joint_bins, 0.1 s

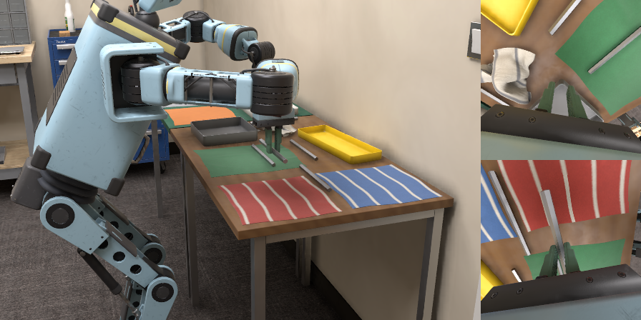R joints 119 45 -95 119 -92 86 -16, 440 -180 867, -1 0 -100, -100 -1 1, 14. L joints 132 33 -109 99 -81 76 6, 522 151 884, 0 -1 -100, -84 -54 0, 24. Torso joints 374. Base. Camera -102 -1614 1381, 28 90 -34, 95 -30 -1

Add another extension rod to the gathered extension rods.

127 122 128 126 127 128 132 22 127 132 128 124 128 129 131 63 128 128 128 128
